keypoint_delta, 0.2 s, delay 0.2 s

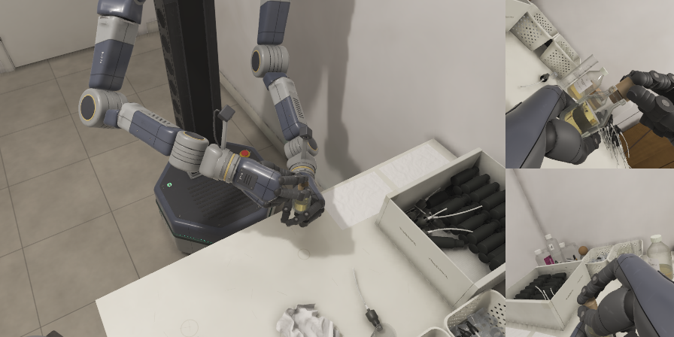R 103 645 534, 84 46 28, 43 -27 -86, 7, tips 15 34 124, 23 47 124, 6 65 125, -10 43 56, -22 42 51. L 80 732 498, -65 -1 -76, -76 0 65, 0, tips 16 -40 123, 17 -51 124, 6 -45 63, -10 -43 56, -22 -42 51. Camera 843, 0 75 66, 100 0 0

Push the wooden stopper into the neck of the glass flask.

R499519501502497494496501506t500517494i499496498m499487494r500500500l500500500 L500500500500499500500499500t502492498i501508497m500500500r500500500l500500500
